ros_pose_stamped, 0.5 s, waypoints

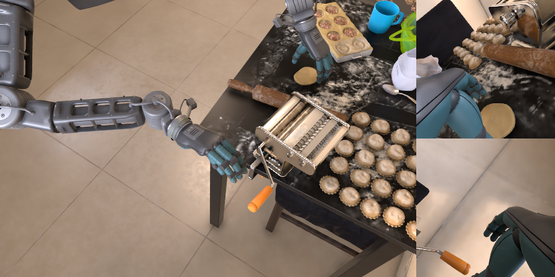R 677 -120 156, 77 10 -64, 63 10 77, 70, tips 15 4 124, 21 89 125, 4 89 125, -13 90 121. L 518 350 39, 0 0 -100, -100 -4 0, 91, tips 15 6 124, 20 -100 125, 4 -100 125, -12 -100 122. Base. Camera 940 -398 886, -42 34 -84, 63 78 0
right_pose: {position: {x: 0.6773, y: -0.1204, z: 0.1564}, orientation: {x: 0.590, y: 0.685, z: 0.317, w: 0.286}}
right_gripper: {position: 0.0698}
right_thumb: {thumb_x: 0.0149, thumb_y: 0.0044, thumb_z: 0.1241}
right_index: {index_x: 0.0211, index_y: 0.0893, index_z: 0.1249}
right_middle: {middle_x: 0.0040, middle_y: 0.0892, middle_z: 0.1250}
right_ring: {ring_x: -0.0125, ring_y: 0.0904, ring_z: 0.1213}
left_pose: {position: {x: 0.5182, y: 0.3498, z: 0.0391}, orientation: {x: -0.720, y: 0.694, z: 0.000, w: 0.000}}
left_gripper: {position: 0.0909}
left_thumb: {thumb_x: 0.0146, thumb_y: 0.0063, thumb_z: 0.1240}
left_index: {index_x: 0.0205, index_y: -0.0996, index_z: 0.1252}
left_middle: {middle_x: 0.0040, middle_y: -0.0995, middle_z: 0.1250}
left_ring: {ring_x: -0.0125, ring_y: -0.1000, ring_z: 0.1219}
base: {forward: 0.0000, left: 0.0000, turn_left: 0.000}

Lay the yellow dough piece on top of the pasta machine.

right_pose: {position: {x: 0.6773, y: -0.1197, z: 0.1561}, orientation: {x: 0.590, y: 0.685, z: 0.317, w: 0.286}}
right_thumb: {thumb_x: 0.0152, thumb_y: 0.0045, thumb_z: 0.1243}
right_index: {index_x: 0.0211, index_y: 0.0894, index_z: 0.1248}
right_middle: {middle_x: 0.0037, middle_y: 0.0895, middle_z: 0.1248}
right_ring: {ring_x: -0.0125, ring_y: 0.0903, ring_z: 0.1214}
left_pose: {position: {x: 0.5169, y: 0.3517, z: 0.0103}, orientation: {x: -0.720, y: 0.694, z: 0.000, w: 0.000}}
left_gripper: {position: 0.0914}
left_thumb: {thumb_x: 0.0147, thumb_y: 0.0065, thumb_z: 0.1241}
left_index: {index_x: 0.0204, index_y: -0.0998, index_z: 0.1251}
left_middle: {middle_x: 0.0040, middle_y: -0.1004, middle_z: 0.1250}
left_ring: {ring_x: -0.0124, ring_y: -0.1002, ring_z: 0.1219}
